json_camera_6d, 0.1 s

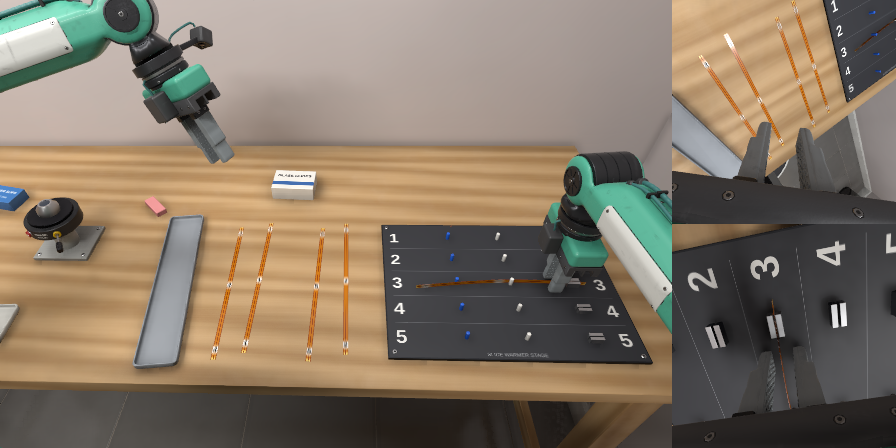R 358 90 745, 3 71 70, -4 70 -71, 18. L -174 -105 671, 43 77 47, 69 5 -72, 24. Camera 610, -2 -71 -70
{"right": {"position": [0.358, 0.090, 0.745], "rotation": [0.999, 0.004, -0.046, -0.035, 0.700, -0.713], "gripper": 0.018}, "left": {"position": [-0.174, -0.105, 0.671], "rotation": [0.576, -0.639, 0.509, 0.693, 0.052, -0.719], "gripper": 0.024}}

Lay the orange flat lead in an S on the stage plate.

{"right": {"position": [0.356, 0.075, 0.731], "rotation": [0.999, 0.005, -0.045, -0.035, 0.700, -0.714], "gripper": 0.026}, "left": {"position": [-0.174, -0.105, 0.671], "rotation": [0.576, -0.640, 0.509, 0.693, 0.052, -0.719], "gripper": 0.024}}
